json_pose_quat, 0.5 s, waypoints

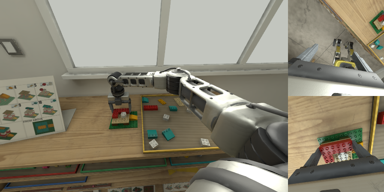R 552 -168 49, 0 0 -100, -49 -87 0, 94. L 335 221 397, 0 0 -100, 0 -100 0, 110. Base. Head -33 35. Camera 111 -48 460, 69 -45 -57, -54 -84 0
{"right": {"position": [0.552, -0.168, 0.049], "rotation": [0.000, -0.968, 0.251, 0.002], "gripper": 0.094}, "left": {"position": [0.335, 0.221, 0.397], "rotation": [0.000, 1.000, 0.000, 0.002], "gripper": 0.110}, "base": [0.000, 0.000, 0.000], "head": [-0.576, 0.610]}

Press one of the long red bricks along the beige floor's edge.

{"right": {"position": [0.551, -0.167, 0.053], "rotation": [0.001, -0.968, 0.251, 0.008], "gripper": 0.085}, "left": {"position": [0.338, 0.221, 0.397], "rotation": [0.000, 1.000, 0.000, 0.001]}}
